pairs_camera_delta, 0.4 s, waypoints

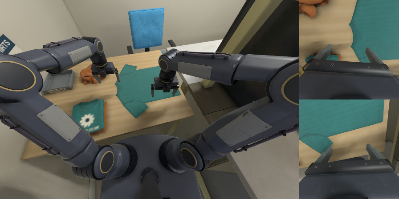R 78 -31 570, 0 53 85, 100 -7 5, 110. L -255 -120 632, 0 53 85, 100 -7 4, 110. Base. Head -5 58. Camera 585, 0 -53 -85

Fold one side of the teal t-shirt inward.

R: position x=+21 y=-10 z=+6 rotation rx=-0.1 ry=-5.2 rz=-8.3 grip=-2 | L: position x=+24 y=+19 z=-11 rotation rx=-0.1 ry=+4.0 rz=+6.3 grip=-11 | base forward=+1 left=-1 turn_left=+0.0 | head pan=-0.2 tilt=-0.1
